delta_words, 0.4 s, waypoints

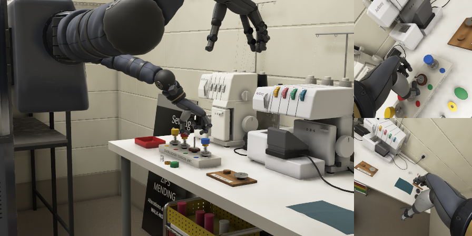R 124 -4 1038, 0 100 0, 91 0 42, 96, tips 15 -12 123, 21 106 124, 4 106 125, -13 107 122, -28 104 102. L 64 305 1609, 0 100 0, -99 0 -11, 18, tips 17 -24 106, 17 -70 108, 6 -43 74, -10 -40 66, -21 -39 60. Base. Camera 1134, 0 15 99, 100 -1 0

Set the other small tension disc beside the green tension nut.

L left 1 down 13 open 2t500502500i500500500m500500500r500500499l500500499 B500500500
